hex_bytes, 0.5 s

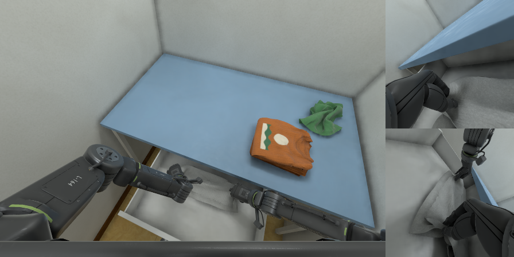R 187 788 193, 3 98 18, -86 -6 51, 0, tips 13 31 105, 18 42 106, 3 44 106, -10 38 102, -23 40 92. L -62 788 295, 6 99 16, 43 12 -89, 1, tips 12 -29 106, 14 -43 105, 4 -42 107, -11 -39 103, -23 -40 91. Base. Head 0 54. Camera 1498, 0 82 58, 100 0 0

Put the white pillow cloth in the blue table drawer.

8607F48788148967D8FFF8008008008008008008008008008008008008008008007BF84987779F783794FFF800800800800800800800800800800800800800800800800800800800800
